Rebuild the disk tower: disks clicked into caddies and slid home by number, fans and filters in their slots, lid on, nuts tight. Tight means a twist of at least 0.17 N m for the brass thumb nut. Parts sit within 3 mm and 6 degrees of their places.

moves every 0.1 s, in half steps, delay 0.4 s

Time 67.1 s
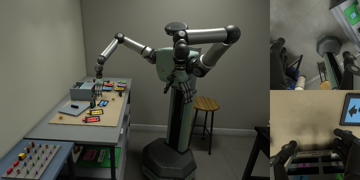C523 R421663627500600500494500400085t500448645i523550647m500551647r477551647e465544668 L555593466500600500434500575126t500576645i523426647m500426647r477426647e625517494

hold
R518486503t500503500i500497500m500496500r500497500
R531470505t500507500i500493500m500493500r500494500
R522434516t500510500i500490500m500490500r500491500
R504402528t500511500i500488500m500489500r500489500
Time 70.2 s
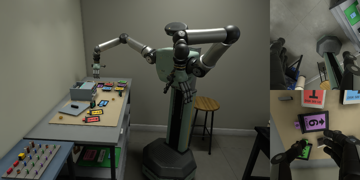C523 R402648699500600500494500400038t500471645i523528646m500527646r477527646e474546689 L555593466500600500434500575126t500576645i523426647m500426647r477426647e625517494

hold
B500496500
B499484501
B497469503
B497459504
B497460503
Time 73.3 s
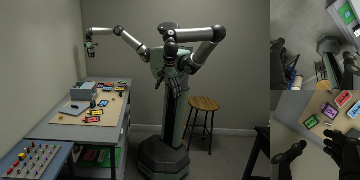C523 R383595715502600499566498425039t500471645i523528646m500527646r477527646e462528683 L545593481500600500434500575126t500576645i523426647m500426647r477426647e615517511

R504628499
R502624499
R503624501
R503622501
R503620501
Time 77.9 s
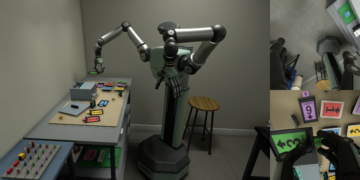C523 R413629680503600500600497492021t500483644i523513644m500522647r477512644e478520697 L545593481500600500434500575126t500576645i523426647m500426647r477426647e614517511

R574502400499486498500e477514494
R569516405498484501500e471506475
R565536413498484501500e464504457
R547568435497484499500
R529600459499482498500
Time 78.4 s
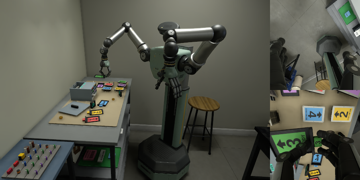C523 R433629653503600501600497506021t500483644i523513644m500522647r477512644e479522702 L545593481500600500433500575126t500576645i523426647m500426647r477426647e614517511

R512616484499484498500
R503614497497486499500
R501594502498488501500
R501568504499492503500
R503534501
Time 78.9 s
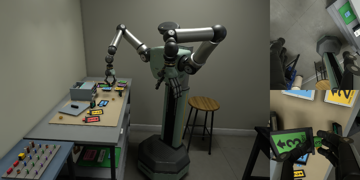C523 R446647635503600502598497522021t500483644i523513644m500522647r477512644e467526691 L545593481500600500434500575126t500576645i523426647m500426647r477426647e614517511

R503508501
hold
hold
hold
hold
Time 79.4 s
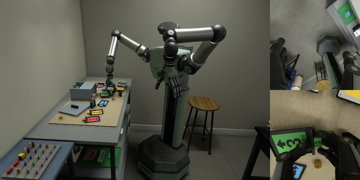C523 R446666635503600501596497529021t500483644i523513644m500522647r477512644e456538684 L545593481500600500434500575126t500576645i523426647m500426647r477426647e615517511

R501498502
hold
R501500502
hold
R501498502
Rt500507498i500499500m500485495r500499500
R500502500501498496500
R496514499503498489500
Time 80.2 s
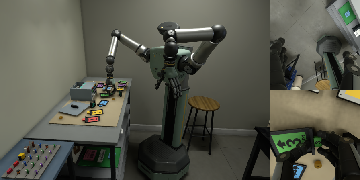C523 R445666635503600501596497529021t500483644i523513644m500522647r477512644e456538684 L545593481500600500434500575126t500576645i523426647m500426647r477426647e615517511

R493514498504500486500
R497508499
hold
hold
hold
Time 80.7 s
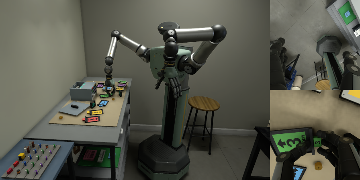C523 R444668635508600502595491529021t500482644i523512644m500521647r477511644e455539682 L545593481500600500434500575126t500576645i523426647m500426647r477426647e615517511

hold
R501500502t500507498m500489497
R501502502t500502499m500496499
Rt500499500m500501500
Ri500501500r500501500
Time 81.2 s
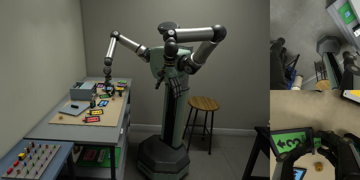C523 R444669635510599503595489529021t500482644i523512644m500521647r477511644e454540680 L545593481500600500434500575126t500576645i523426647m500426647r477426647e615517511

Rt500499500i500502500r500502500
R503494501t500499500m500501500
R503474501t500497500i500504500m500503500r500504500
R503452501t500492500i500509501m500506499r500510501
R503440501t500489501i500513502m500509500r500514502
R503442501t500487501i500516502m500510500r500517502
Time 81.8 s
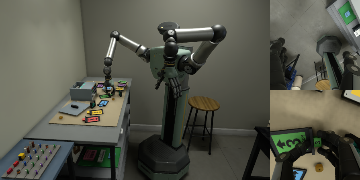C523 R444669635510599503595489529024t500481644i523513644m500523647r477512644e454540680 L545593481500600500434500575126t500576645i523426647m500426647r477426647e615517511

R503464501t500487500i500516501m500511500r500516501
Rt500487500i500515501m500512500r500515501
Rt500487500i500514500m500512500r500514500
Rt500487500i500513500m500512500r500513500
Rt500488500i500511500m500510500r500511500
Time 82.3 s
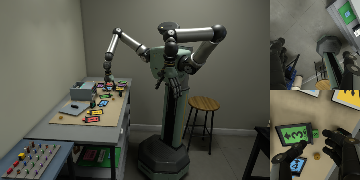C523 R444657635510599503595490529044t500470645i523527646m500532647r477527646e459534685 L545593481500600500434500575126t500576645i523426647m500426647r477426647e615517511

Ri500507500m500506500 B502502502
Rm500502500 B507509507
B515519514
B523530521
B530538528
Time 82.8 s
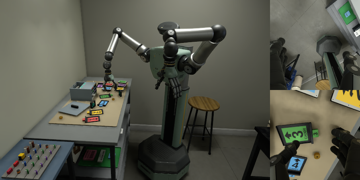C523 R444656635510599503595489529077t500453645i523546647m500548647r477546647e459533685 L545593481500600500433500575126t500576645i523426647m500426647r477426647e615517511

B534544532
B537549536
B537550536
R504496505 B536549536
B535546535
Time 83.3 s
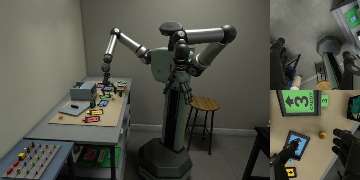C523 R445656606510599504593489536081t500450645i523548647m500549647r477548647e457533662 L557593460500600500428500569126t500576645i523426647m500426647r477426647e623517498

B531541531
B526534526
B520525519
B512515512
B504506504
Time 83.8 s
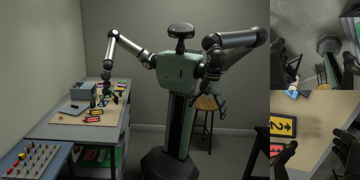C523 R453656556509599505587489548081t500450645i523548647m500549647r477548647e458533612 L584593426500600500419500559126t500576645i523426647m500426647r477426647e644517472

hold
hold
hold
hold
hold
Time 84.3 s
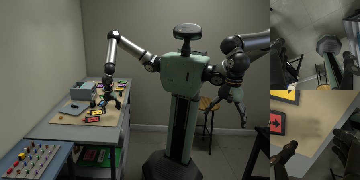C523 R458656537509599506584489553082t500450645i523548647m500549647r477548647e460533590 L595593414500600500416500555126t500576645i523426647m500426647r477426647e655517461

hold
hold
hold
hold
R494498529501510502500
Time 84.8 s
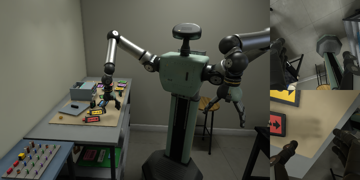C523 R458656537509599506584489553082t500450645i523548647m500549647r477548647e460533589 L595593414500600500417500555126t500576645i523426647m500426647r477426647e654517461

R485498561501522502500
R479498594501532504500
R477498616503540503500e524506597
R476498625503544503500e537496591
R473498623503544503500e547484576
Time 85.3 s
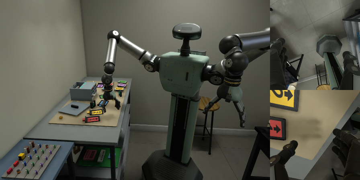C523 R457656542509599505587490548082t500450645i523548647m500549647r477548647e460533592 L595593414500600500417500555126t500576645i523426647m500426647r477426647e655517461

R473498623503544503500e552474559
R474498625504546505500
R476498625504546505500
R476498625503544503500
R474498625503544503500
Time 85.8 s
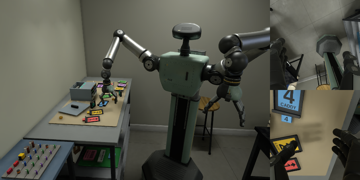C523 R449656572508600503599492512082t500450645i523548647m500549647r477548647e468533617 L595593415500600500417500555126t500576645i523426647m500426647r477426647e655517461

R475498623503544503500
R476498625503544503500
R475498623503544503500
R479498622501544504500
R484498624501544504500
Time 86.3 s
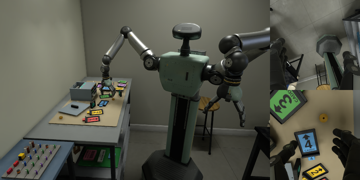C523 R442656606506600503595495469082t500450645i523548647m500549647r477548647e481527629 L595593415500600500417500555126t500576645i523426647m500426647r477426647e654517461

R495498625501544502500
R509498623501546502500
R523498623503546503500
R537498620503546503500
R547496617501546504500
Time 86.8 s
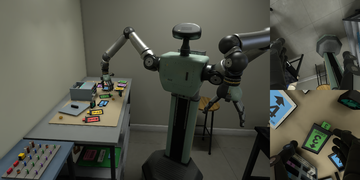C523 R435656639505600502574498433082t500450645i523548647m500549647r477548647e487529636 L595593415500600500417500555126t500576645i523426647m500426647r477426647e654517461

R555496615501544502500
R556498612501544502500
R556500612501544502500
R556498614501544502500
R556498612501544502500
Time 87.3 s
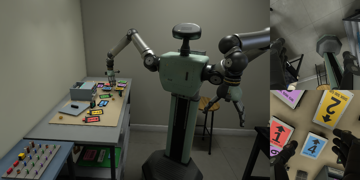C523 R443656672503600501538500408082t500450645i523548647m500549647r477548647e495533645 L595593415500600500417500555126t500576645i523426647m500426647r477426647e654517461

R556500612501544502500
R554504605501544502500
R541514579501536502500
R526520551501526502500
R512514524500516500500
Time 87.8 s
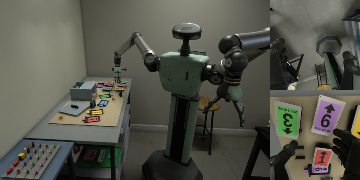C523 R457656703502600499497500400082t500450645i523548647m500549647r477548647e503540654 L595593415500600500417500555126t500576645i523426647m500426647r477426647e654517461

hold
R501498497502500499500
hold
hold
hold
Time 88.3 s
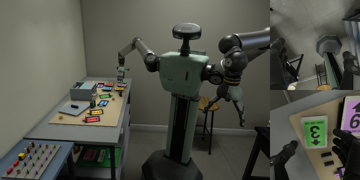C523 R464660719500600498471499404082t500450645i523548647m500549647r477548647e505552660 L595593415500600500417500555126t500576645i523426647m500426647r477426647e654517461

R503500501
R503506501
R502518499
R502528499
R502530499
R504522499
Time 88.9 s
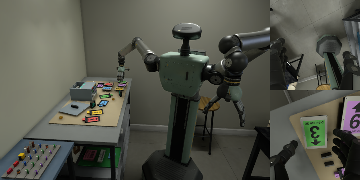C523 R464660719501600499472500404082t500450645i523548647m500549647r477548647e505551660 L595593415500600500417500555126t500576645i523426647m500426647r477426647e654517461

R502510499
R502500499
hold
hold
hold
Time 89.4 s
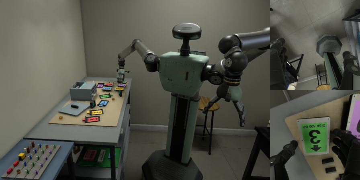C523 R464666719501600499472499404082t500450645i523548647m500549647r477548647e505556661 L595593415500600500417500555126t500576645i523426647m500426647r477426647e654517461

hold
R503500497
hold
hold
hold
Rt500505500i500497500m500498500r500497500
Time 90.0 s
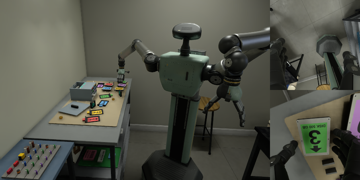C523 R464667719501600499472500404082t500450645i523548647m500549647r477548647e505556661 L595593415500600500417500555126t500576645i523426647m500426647r477426647e654517461

Rt500508500i500493500m500494500r500494500
Rt500512500i500490500m500491500r500490500
Rt500510500i500488500m500489500r500489500
Ri500489500m500489500r500489500
Rt500499500i500500499m500499500r500500499
Rt500506499i500499499m500500499r500498499
Rt500514498i500496499m500498499r500496499
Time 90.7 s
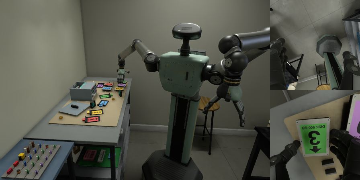C523 R464667719501600499472500404068t500458645i523541647m500543647r477542647e505556661 L595593415500600500417500555126t500576645i523426647m500426647r477426647e654517461

R503498501t500518497i500492499m500494499r500492499
hold
R500484494500498500500t500517497i500489499m500490499r500489499
R495462485498496501500i500488499
R484446463499492503500
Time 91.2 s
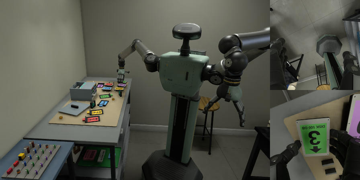C523 R464667719501600499472500404062t500460645i523539646m500540647r477540646e505556661 L595593415500600500417500555126t500576645i523426647m500426647r477426647e654517461

R468442430499486503500i500489499m500491499
R456452405497482503500
R448470393495480504500
R447486391495480504500
R447494389497480503500
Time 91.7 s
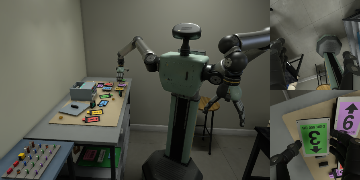C523 R462659713500600499476499403061t500461645i523539646m500539647r477540646e506549659 L595593415500600500417500555126t500576645i523426647m500426647r477426647e654517461

R447496389497480503500
R447500389497480503500
R447504391497480503500
R447506389495480504500
R447510389495480506500
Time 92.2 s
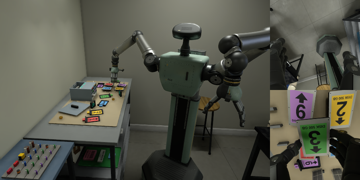C523 R447653683498600496495496400061t500461645i523539646m500539647r477540646e506537653 L595593415500600500417500555126t500576645i523426647m500426647r477426647e654517461

R449514390497480505500
R449518390497482505500
R450518392497482505500
R456516405497482503500
R466512425497486503500
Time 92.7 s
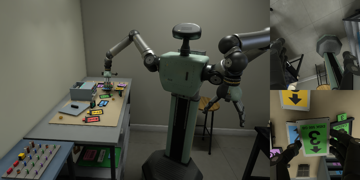C523 R432656652496600492514493401061t500461645i523539646m500539647r477540646e498535649 L595593415500600500417500555126t500576645i523426647m500426647r477426647e654517461

R479506454499492503500
hold
R502498499
hold
hold
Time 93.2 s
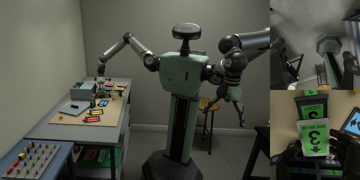C523 R421661627494599490529492405061t500461645i523539646m500539647r477540646e486541644 L594593414500600500417500555126t500576645i523426647m500426647r477426647e654517461

R516504505
R533510513
R540512515
R538516513
R525522507
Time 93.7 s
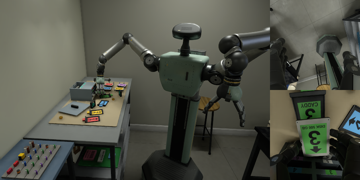C523 R420661626494599490530492405061t500461645i523539646m500539647r477540646e485541644 L595593415500600500417500555126t500576645i523426647m500426647r477426647e654517461

R514524504
R507516502
R506506505
R504500507
R505498509
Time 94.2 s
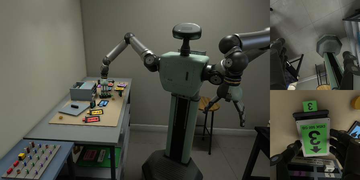C523 R428666629494599490530492405061t500461645i523539646m500539647r477540646e488541646 L595593415500600500417500555126t500576645i523426647m500426647r477426647e654517461

R506498505508502504500
R506500500514502506500
R506500498511500503500
R502498499504500501500
hold
